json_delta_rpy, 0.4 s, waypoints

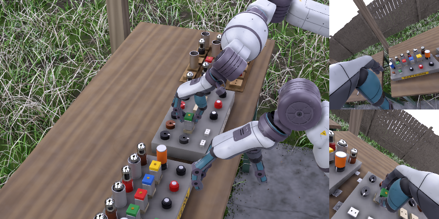R 866 -6 88, 2 1 -100, 94 -34 2, 21, tips 21 39 152, 34 80 154, 9 81 154. L 800 496 307, 0 0 -100, -100 0 0, 119, tips 22 14 152, 30 -130 154, 6 -130 154. Base. Camera 935 1224 1062, 1 -79 -61, -100 0 -2

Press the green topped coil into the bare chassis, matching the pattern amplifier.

{"right": {"position": {"x": -0.6, "y": 0.7, "z": 1.1}, "rotation": {"roll": 0.1, "pitch": 0.0, "yaw": 0.1}, "grip": 0.07, "thumb": {"thumb_x": 0.6, "thumb_y": 4.6, "thumb_z": -1.0}, "index": {"index_x": -0.5, "index_y": -2.3, "index_z": -0.9}, "middle": {"middle_x": 0.0, "middle_y": -2.3, "middle_z": -0.8}}, "left": {"position": {"x": -1.1, "y": 0.1, "z": 0.9}}, "base": {"forward": 0.0, "left": -0.1, "turn_left": 0.0}}
